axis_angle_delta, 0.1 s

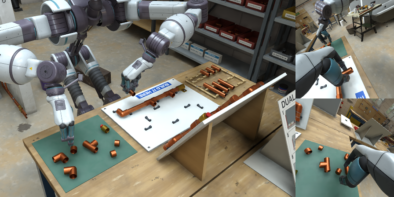R 715 -477 875, 0 1 -100, 93 -38 0, 21, tips 22 29 153, 23 87 155, 9 54 93. L 615 -107 893, -14 1 -99, -5 100 2, 6, tips 23 -39 153, 25 -75 154, 9 -56 78. Base. Camera 1481 -783 1607, -61 55 -57, 65 76 4

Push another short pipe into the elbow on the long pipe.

right position: 0.0 -0.6 -0.5; rotation: -0.15 0.01 -0.99 0.3; gripper: 2.1; thumb: 0.0 0.0 0.0; index: 0.0 0.0 0.0; middle: 0.0 0.0 0.0
left position: -0.4 -5.3 -0.6; rotation: -0.26 0.91 0.32 0.9; gripper: 0.0; thumb: 0.2 -1.6 -0.4; index: 0.2 1.6 -0.5; middle: 0.0 0.0 0.0
base: 0.0 0.0 0.0
